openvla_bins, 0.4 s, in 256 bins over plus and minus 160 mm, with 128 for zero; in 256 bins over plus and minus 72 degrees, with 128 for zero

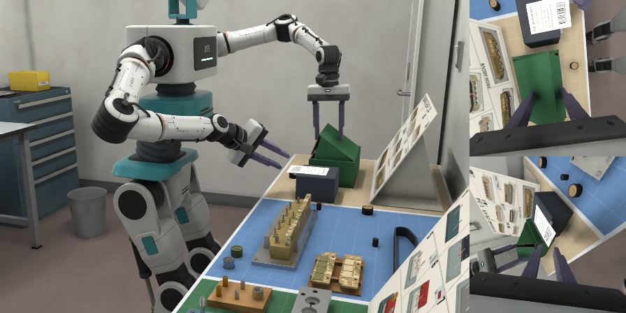R 137 10 1425, 74 33 58, -56 78 27, 30. L 308 -67 1571, 6 97 24, -95 -3 32, 65. Base. Camera 483, 0 -97 -26

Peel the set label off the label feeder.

131 141 126 138 132 128 60 122 136 132 125 131 117 128 128 128 128
